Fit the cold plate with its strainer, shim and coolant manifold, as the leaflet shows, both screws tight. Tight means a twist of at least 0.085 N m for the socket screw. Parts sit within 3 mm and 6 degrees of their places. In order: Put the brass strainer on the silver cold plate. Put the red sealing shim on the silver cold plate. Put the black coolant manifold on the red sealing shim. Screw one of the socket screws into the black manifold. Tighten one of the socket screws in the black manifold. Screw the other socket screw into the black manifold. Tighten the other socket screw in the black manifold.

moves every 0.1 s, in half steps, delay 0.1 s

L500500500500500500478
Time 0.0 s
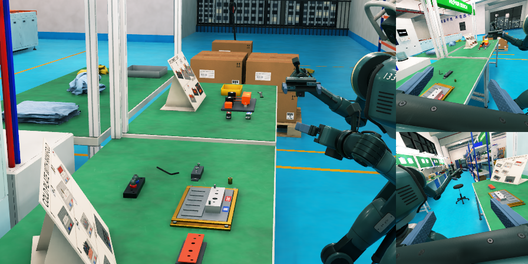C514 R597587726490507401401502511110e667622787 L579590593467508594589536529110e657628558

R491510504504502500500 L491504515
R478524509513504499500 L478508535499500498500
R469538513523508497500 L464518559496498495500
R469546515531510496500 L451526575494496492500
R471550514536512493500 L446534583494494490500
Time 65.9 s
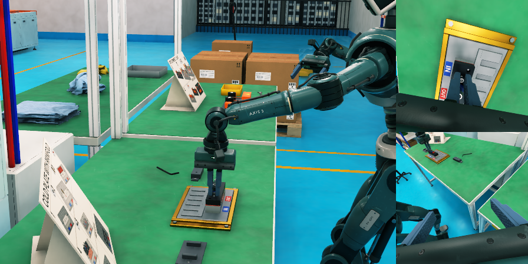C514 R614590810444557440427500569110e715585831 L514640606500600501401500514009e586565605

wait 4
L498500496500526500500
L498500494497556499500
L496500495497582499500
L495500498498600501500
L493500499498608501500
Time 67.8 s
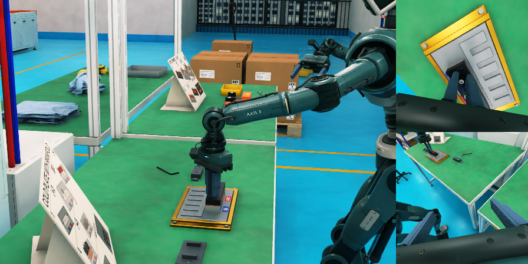C514 R614590810444557440427500569110e715585831 L513640605501600500422501562015e585566606

L506500498500376500500
L508500499500376500500
L509500501500376500500
L508500503500376500500
L506500504499384498500
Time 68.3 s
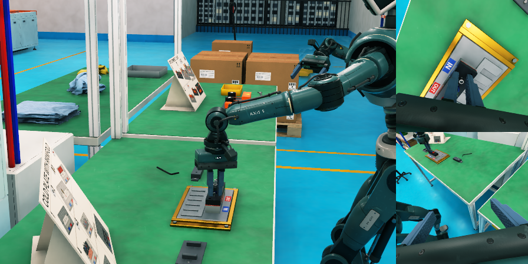C514 R614590810444557440427500569110e715585831 L515640605500600500410500457015e588565604

L502500504499426498500e496494502
L501500502500470500500
L500500500
hold
L500500500500506500485
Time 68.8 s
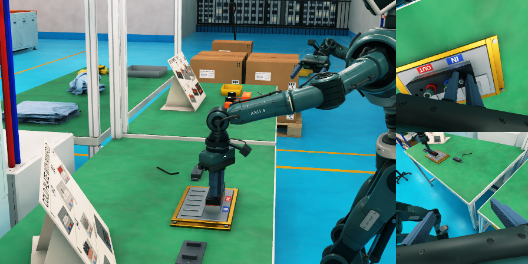C514 R614590810444557440427500569110e715585831 L516640605500600499437500423015e588565604

L497500499500530500500
L497500497500560500500
L495500498500592500500
L495500498500612500500
L493500499500622500500
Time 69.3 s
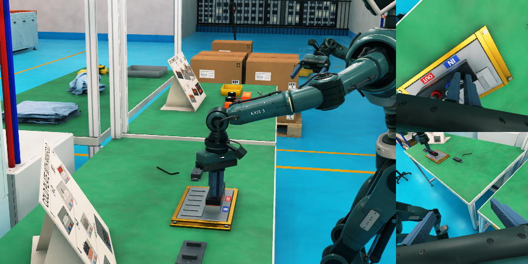C514 R614590810444557440427500569110e715585831 L515640605500600500407500463009e587565605

L494500500500624500500
L494500502500626500500
L495500504500624500500e492498506
L496500506500624500500
L498500505500616500500
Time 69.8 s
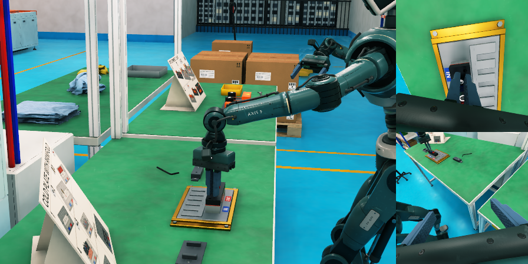C514 R614590809444557440427500569110e715585831 L513640605501600500425501567009e585566607

L500500504500576500500
hold
hold
L502500499
L502500499500494500510
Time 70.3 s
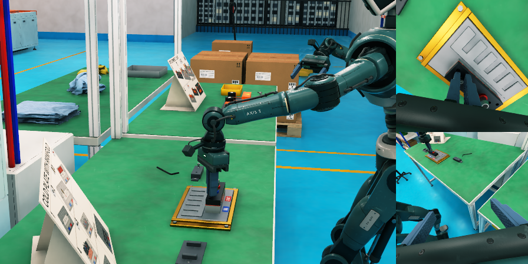C514 R614590810444557440427500569110e715585832 L512640606500600499462501592009e585566607

L504500498500470500506
L503500497502438499500
L502500495502408499500
L505500496500388500500
L507500497499378498500e507492495
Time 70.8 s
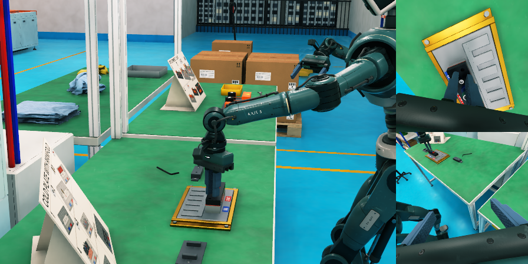C514 R614590810444557440427500569110e715585832 L513640605500600500416500554015e586566606

L506500498500376500500e502492495
L506500500500376500500
L507500501500376500500
L507498501500376500500
L506500504500384500500
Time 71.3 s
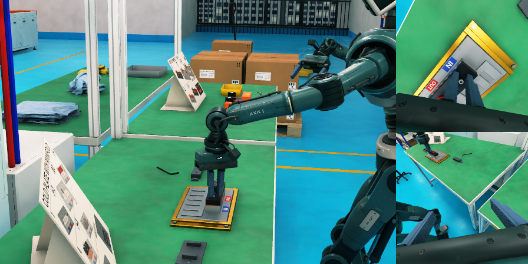C514 R614590810444557440427500569110e715585832 L515640605500600500415500448015e587565605

L503502503501426497500
L500500500502470499500
L500500500500494500500
hold
hold
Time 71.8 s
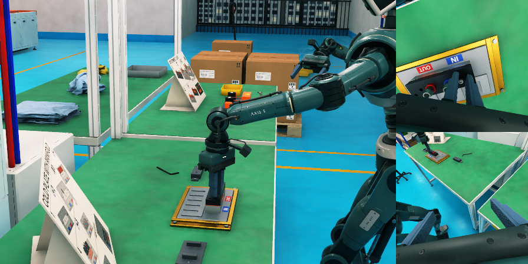C514 R614590810444557440427500569110e715585832 L516640605500600500437500422015e588565604

L497500499500532500485
L497500497500564500500
L497500497500594500500
L495500498500612500500e493496505
L493500499500622500500
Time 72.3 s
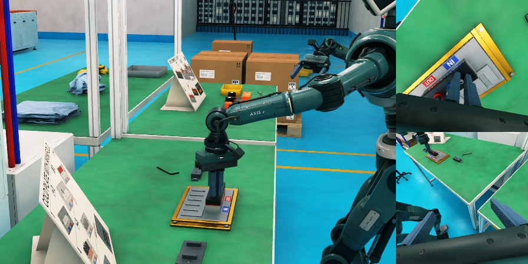C514 R614590810444557440427500569110e715585832 L515640605501600500404501473009e587565605

L494500500500624500500
L494500502501624502500
L494500502500624500500
L495500504500624500500
L498500505500616500500
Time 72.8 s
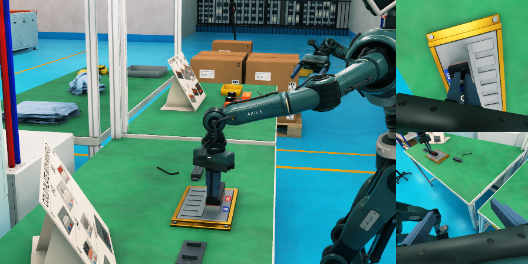C514 R614590810444557440427500569110e715585832 L513640605501600500433501574009e585567607

L499500503500576500500
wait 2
L502500499500500500500
hold
L502500499500494500510
L501500497500470500506
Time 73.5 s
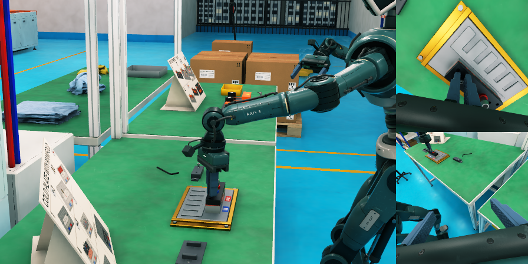C514 R614590810444557440427500569110e715585832 L513640606501600500461501592009e585567607

L503500497500438500500e499492498
L503500497500408500500
L505500496500388500500
L506500498500378500500
L506498498500376500500
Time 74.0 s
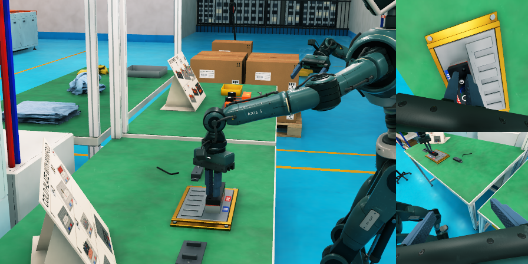C514 R614590810444557440427500569110e715585832 L514640605501600500410501544015e586566606

L506500500500376500500
L507500501500376500500
L508500503500376500500
L508500503502384499500e502492495
L503500503502426499500
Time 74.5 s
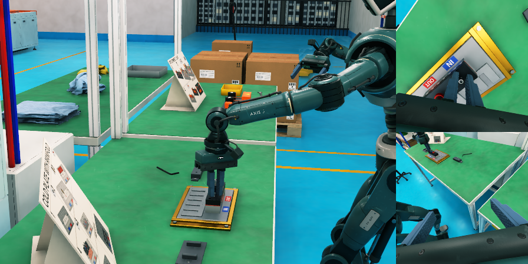C514 R614590810444557440427500569110e715585832 L515640605500600499421500439015e588565604

L500500500500472500500
hold
L500500500500500500500
L500500500500504500485
L497500499500530500500
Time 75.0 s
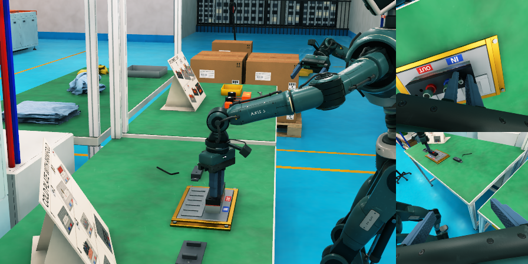C514 R614590810444557440427500569110e715585831 L516640605500600500436500423015e588565604

L497500497500562500500
L495500498500592500500
L495500498500612500500
L493500499500622500500
L494500500500624500500
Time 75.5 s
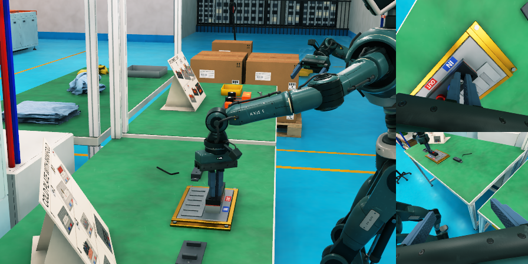C514 R614590809444557440427500569110e715585831 L514640605501600500401501484008e586566606

L494500502501624502500
L495500504501624502500e491496504
L496500506500624500500
L498500505500616500500
L500500504500576500500
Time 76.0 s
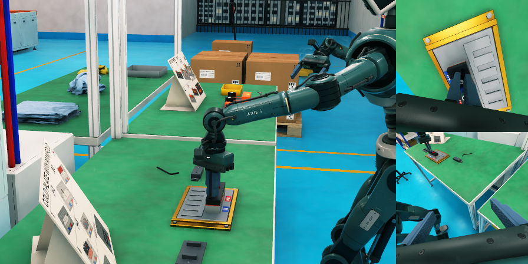C514 R614590810444557440427500569110e715585831 L513640605500600500441500581008e585566607

L501500502500530500500
L502500499500506500500
hold
L502500499
L502500499500494500510
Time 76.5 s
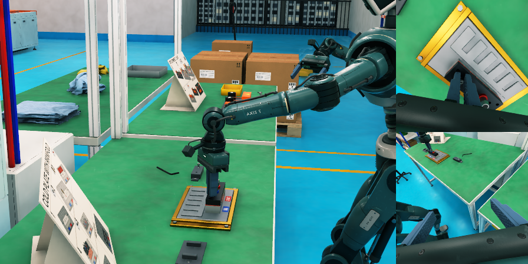C514 R614590810444557440427500569110e715585831 L512640606500600500462500592008e585566607

L504500498500470500506
L503500497500438500500
L503500497500408500500
L505500496500388500500
L505500496500378500500
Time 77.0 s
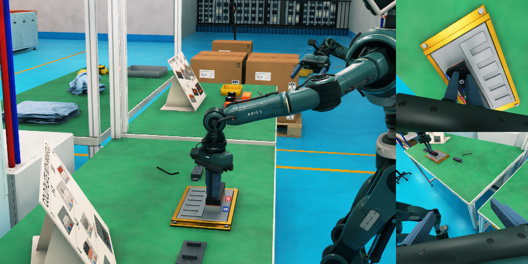C514 R614590810444557440427500569110e715585831 L513640605500600500422500562014e586566606

L506500498502376499500
L506500500502376499500e500492496
L507500501499376498500
L506498504499376498500
L506500504500384500500
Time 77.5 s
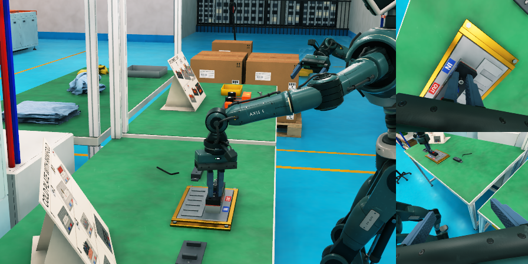C514 R614590810444557440427500569110e715585831 L515640605501600500410500457014e587565605

L504500500500426500500
L503500501500470500500
hold
hold
L497500499500532500486
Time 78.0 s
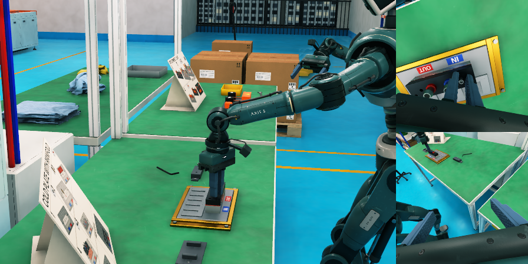C514 R614590810444557440427500569110e715585832 L516640605500600500437500422014e588565604

L497500497500564500500
L495500498500594500500
L494500496500612500500
L493500499500622500500
L494500500500624500500e490498506
